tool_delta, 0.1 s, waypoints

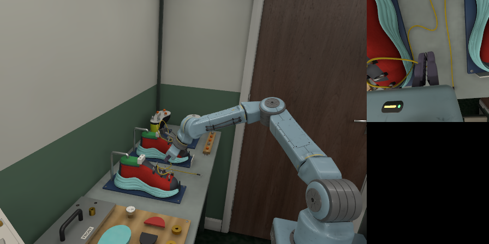R -36 541 1038, -51 85 13, 23 -1 97, 4. Camera 630, 2 33 94, 100 -7 0

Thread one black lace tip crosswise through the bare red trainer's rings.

R456519513505495492496
